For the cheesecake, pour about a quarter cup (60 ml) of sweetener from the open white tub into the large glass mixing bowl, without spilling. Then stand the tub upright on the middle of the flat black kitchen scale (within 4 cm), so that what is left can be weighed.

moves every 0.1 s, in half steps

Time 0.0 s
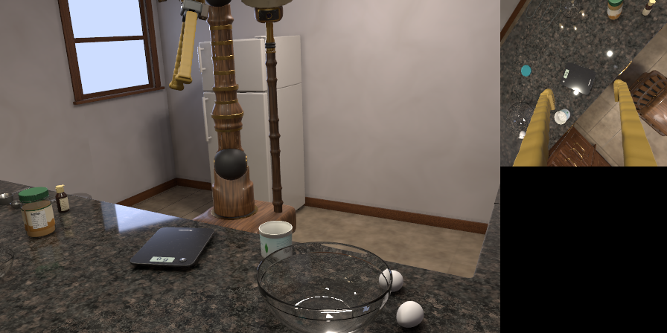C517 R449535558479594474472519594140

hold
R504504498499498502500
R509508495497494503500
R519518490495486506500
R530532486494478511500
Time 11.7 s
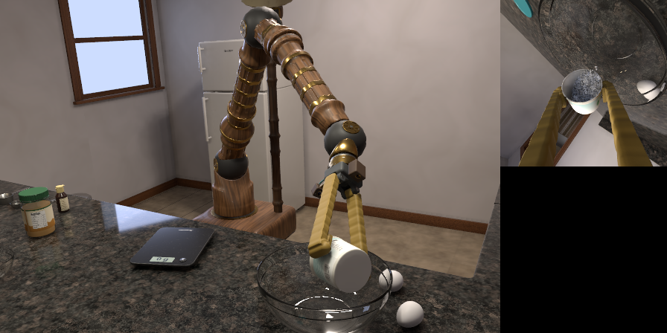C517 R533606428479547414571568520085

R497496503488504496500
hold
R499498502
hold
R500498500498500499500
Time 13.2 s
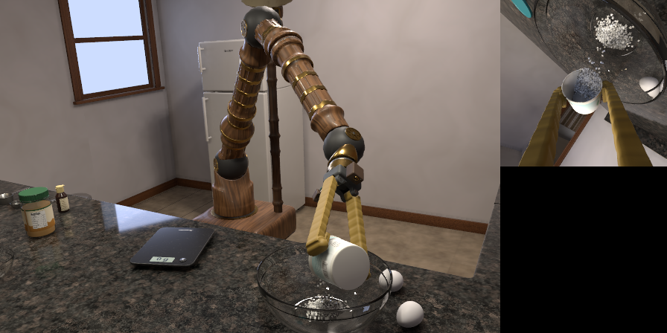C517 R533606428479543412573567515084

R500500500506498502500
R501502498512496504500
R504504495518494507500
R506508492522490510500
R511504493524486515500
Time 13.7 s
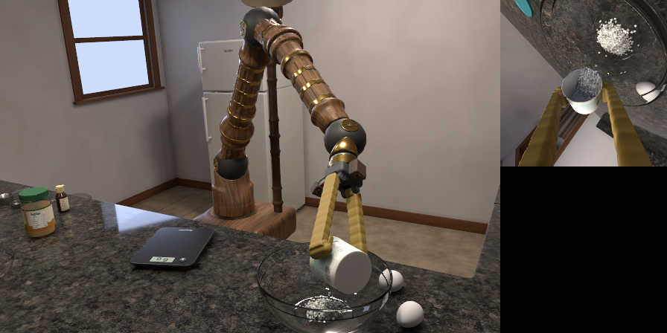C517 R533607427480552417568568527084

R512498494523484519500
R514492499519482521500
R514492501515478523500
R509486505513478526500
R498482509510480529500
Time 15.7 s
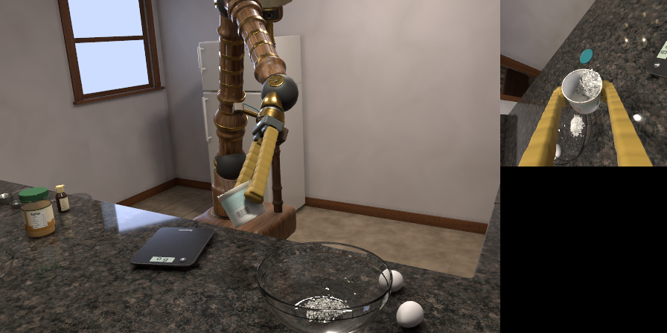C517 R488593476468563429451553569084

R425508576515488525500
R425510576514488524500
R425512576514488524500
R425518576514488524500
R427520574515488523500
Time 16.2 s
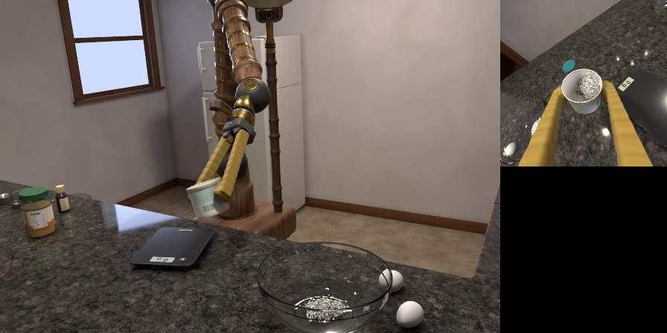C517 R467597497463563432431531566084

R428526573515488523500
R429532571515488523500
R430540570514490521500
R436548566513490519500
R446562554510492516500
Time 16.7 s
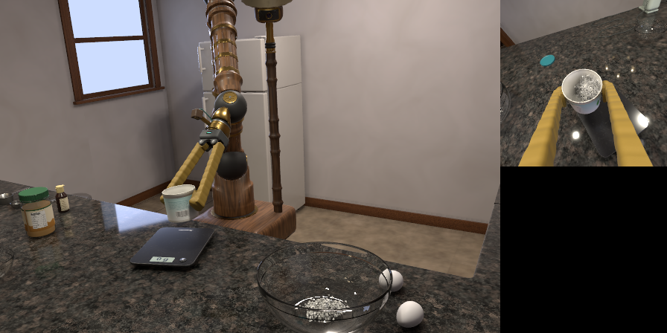C517 R449605515459563434420510559084

R458572543508494512500
R474570528506498508500
R487558513
R496544505502500501500
R497532503
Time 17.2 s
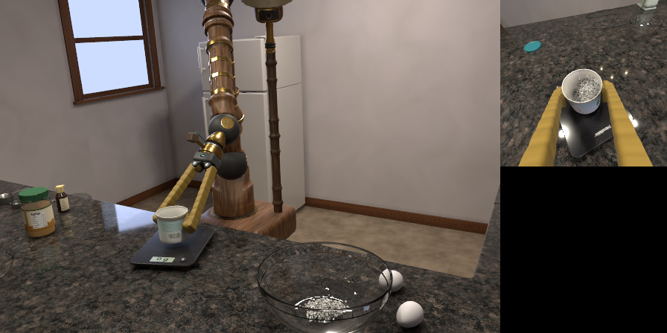C517 R441624523457563436417500556084

R499520502
R500512500
R500506500
hold
R500502500
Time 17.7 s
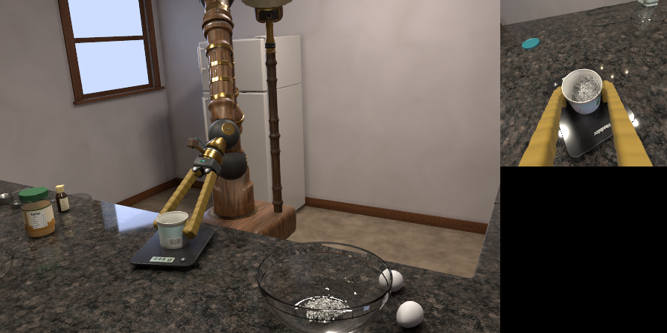C517 R440627523457563435417501556084

hold
hold
hold
hold
R500502500502500501528
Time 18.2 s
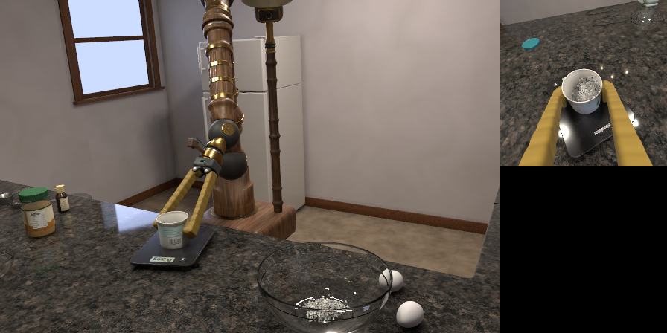C517 R440627523457563435417501556084

hold
hold
hold
hold
hold
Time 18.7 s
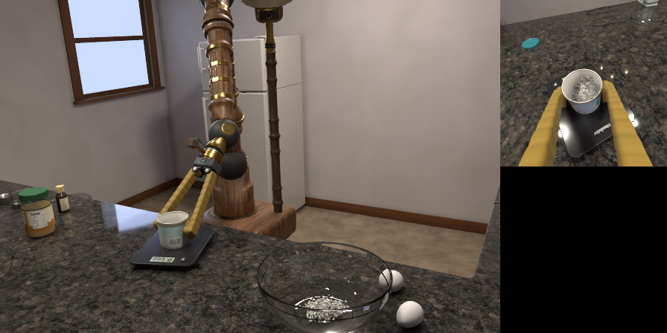C517 R441627523457563436417501556084

hold
hold
hold
hold
hold
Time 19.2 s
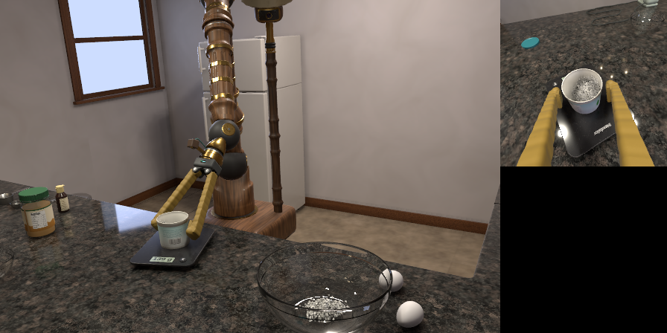C517 R440627523457563436417500556105

hold
R500500500500500500527
R503494505
R508488512
R517474524
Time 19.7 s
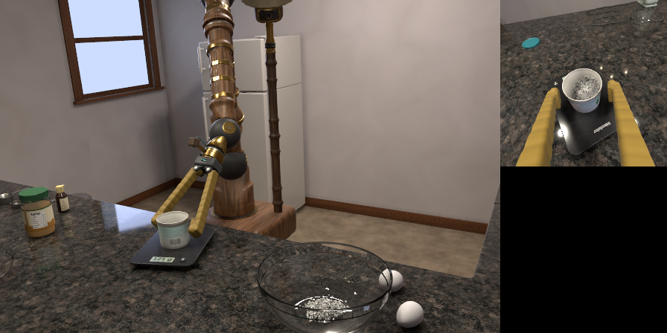C517 R441626525457563436417500556113

R525456539
R534440551
R540430556500500500500
R535430552
R529436544
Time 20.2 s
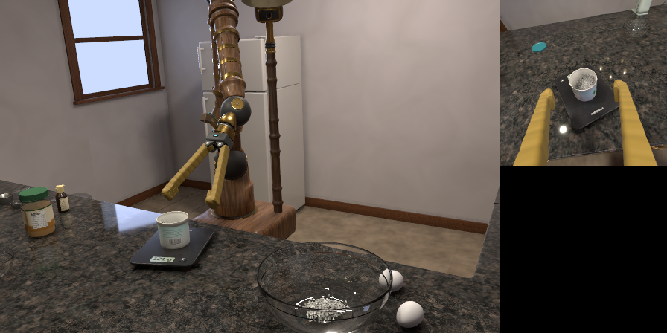C517 R450610538457563435417500556140

R522450530
R513468519
R506486508
R502494501
hold
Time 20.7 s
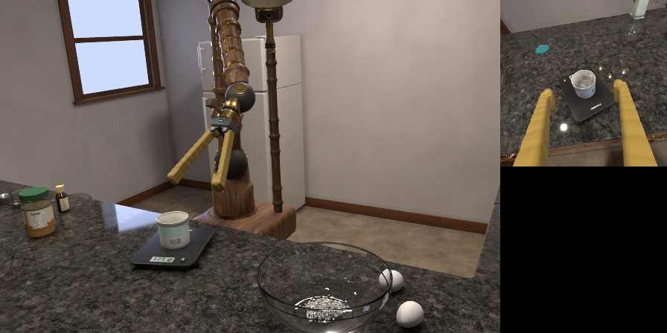C517 R454602543457563436417500556140

hold
hold
hold
hold
hold
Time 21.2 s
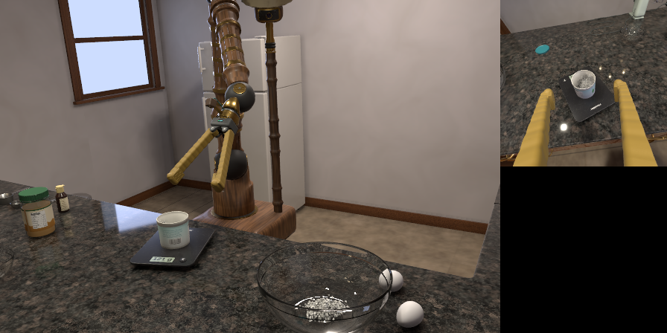C517 R453602543457563436417500556140

hold
hold
hold
hold
hold
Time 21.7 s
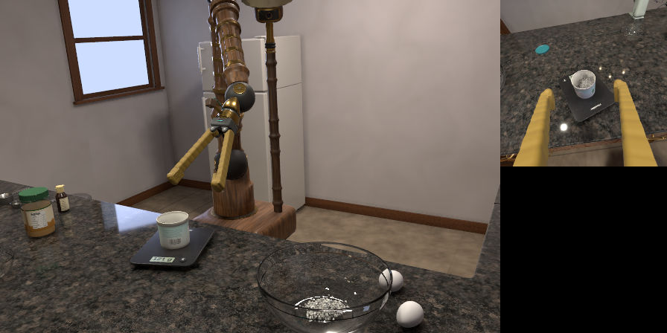C517 R453602543457563436417500556140

done
